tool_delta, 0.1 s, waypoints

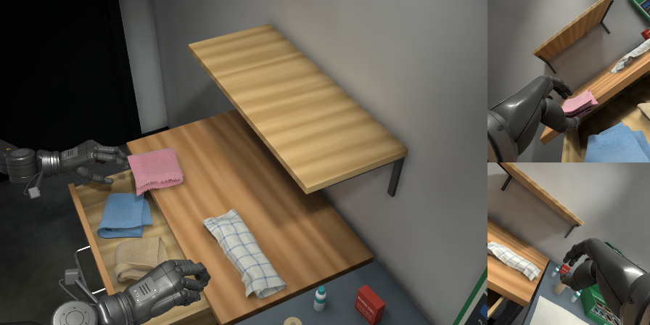R -95 810 553, 56 74 37, 62 -67 40, 22, tips 15 28 124, 23 66 125, 6 66 125, -10 40 66, -21 39 60. L -332 944 989, 72 67 16, -65 74 -15, 50, tips 15 -15 124, 24 -79 125, 6 -80 126, -10 -40 67, -21 -39 59. Base. Camera 1771, 0 68 73, 100 1 0

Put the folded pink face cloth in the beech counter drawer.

R500500500t500500500i500501500m500500500r500500500l501500499 L500500504501500500518t500512500i500489500m500489500r500500499l499500500 B500500500
